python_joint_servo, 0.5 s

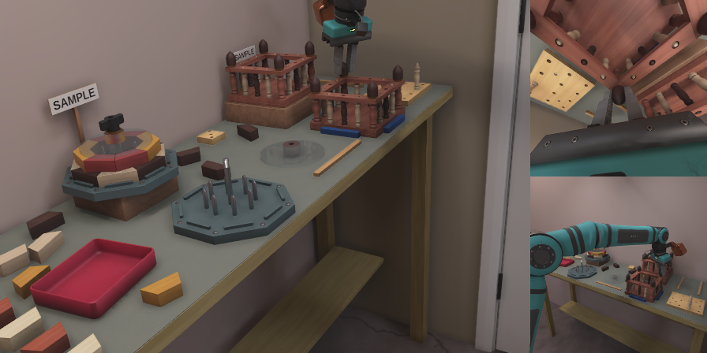R joints 4 15 81 -3 71 11, 863 -60 970, 23 -6 -97, 23 97 0, 22. Camera -127 950 1324, 73 -55 -41, -63 -77 -9
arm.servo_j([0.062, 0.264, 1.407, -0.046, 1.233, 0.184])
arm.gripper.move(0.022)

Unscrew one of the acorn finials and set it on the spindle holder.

arm.servo_j([0.132, 0.303, 1.353, 0.208, 1.348, -0.997])
arm.gripper.move(0.000)
